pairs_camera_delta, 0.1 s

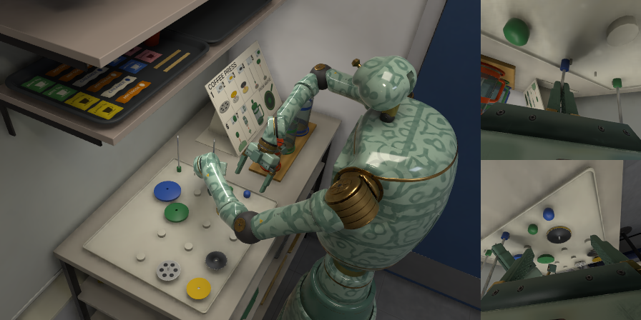R 35 69 1512, -42 86 31, 69 52 -50, 110. L -101 32 1614, 3 6 100, -99 -13 4, 4. Base. Camera 1165, 6 -75 -66

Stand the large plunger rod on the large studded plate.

R: position x=+0 y=+0 z=+0 | L: position x=+0 y=-9 z=-8 rotation rx=+0.0 ry=-0.1 rz=+0.1 grip=-4 | base forward=+0 left=+0 turn_left=+0.0
